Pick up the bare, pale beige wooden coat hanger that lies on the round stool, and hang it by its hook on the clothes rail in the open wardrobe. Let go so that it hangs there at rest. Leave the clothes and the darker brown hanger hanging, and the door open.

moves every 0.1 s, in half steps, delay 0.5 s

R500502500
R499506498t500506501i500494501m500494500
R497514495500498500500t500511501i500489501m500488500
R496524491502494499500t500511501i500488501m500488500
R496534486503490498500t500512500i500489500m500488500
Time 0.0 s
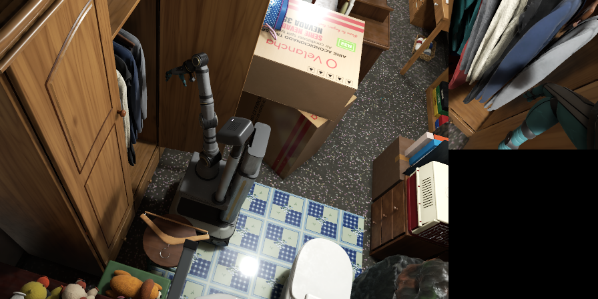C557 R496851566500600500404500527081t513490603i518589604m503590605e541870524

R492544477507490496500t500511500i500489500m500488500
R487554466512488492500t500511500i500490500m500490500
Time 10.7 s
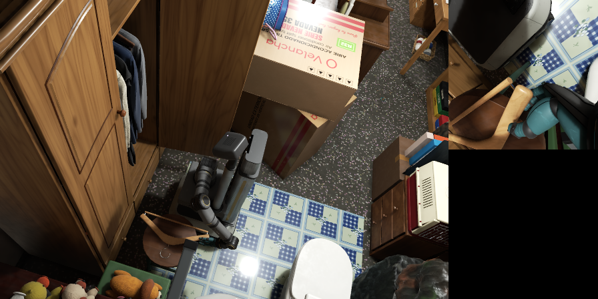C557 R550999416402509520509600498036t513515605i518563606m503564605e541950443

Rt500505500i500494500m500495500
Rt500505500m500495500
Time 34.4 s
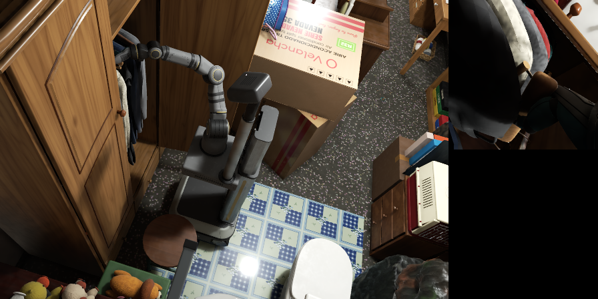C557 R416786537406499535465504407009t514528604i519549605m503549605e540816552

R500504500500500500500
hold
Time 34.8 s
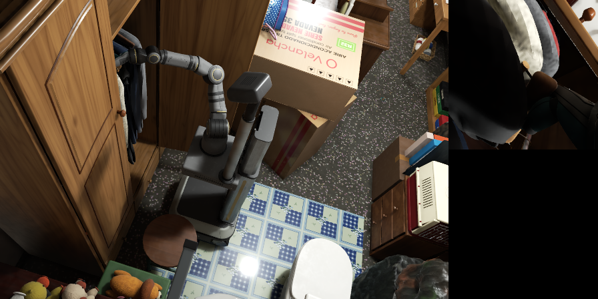C557 R415789537407494535464504407009t514528604i518549605m503549605e540818554

Rt500499500i500501500m500501500
Rt500499500i500501500m500502500
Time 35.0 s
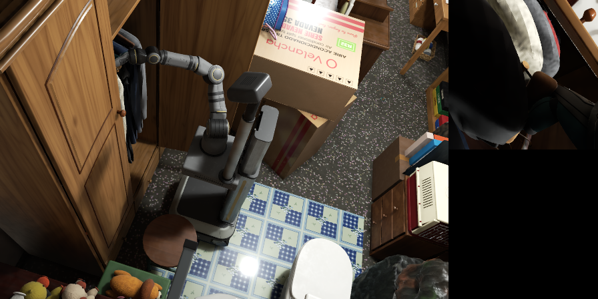C557 R415790537407494535464504407009t514528603i518549605m503549605e540818554

Rt500499500i500502500m500502500
Rt500498500i500502500m500503500
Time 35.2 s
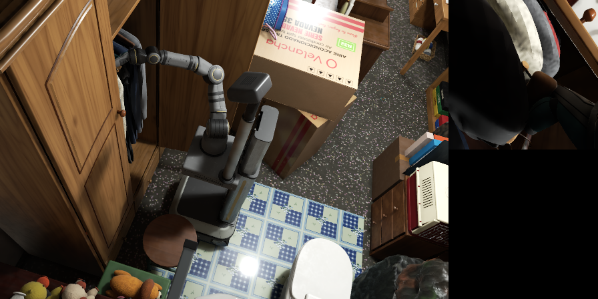C557 R415790537407494535464504407009t513528604i518549605m503549605e540818554

Rt500495500i500507500m500507500
Rt500491500i500511500m500509500
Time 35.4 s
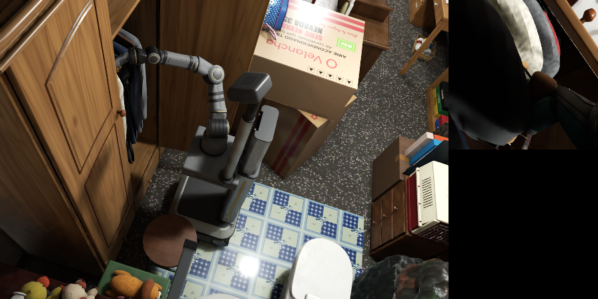C557 R415790537407494535464504407010t513527604i518549605m503549605e540818554

Rt500490500i499512499
Rt500492500i499509499m501504500
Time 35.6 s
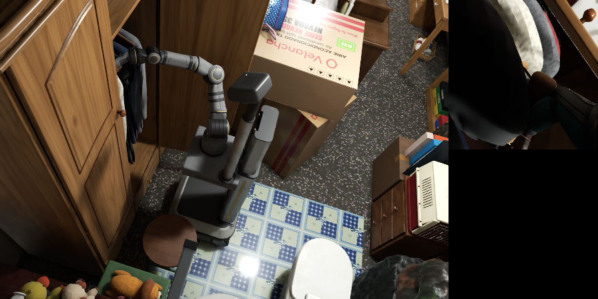C557 R415790537407494535464504407013t513525604i518550605m503550605e540818554

R502502499t500494500i499506500
R514500496t500496501
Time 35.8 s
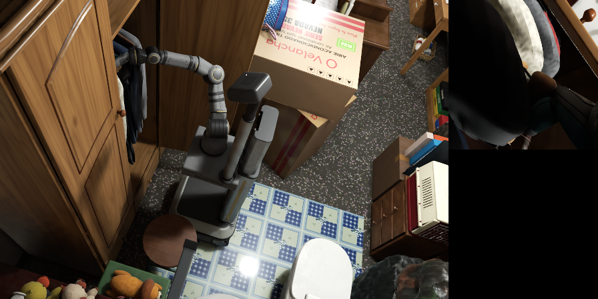C557 R415790537407494535464504407015t513524604i518552605m503552605e540818554

R530496492t500498501i500502501
R547492488i501499501
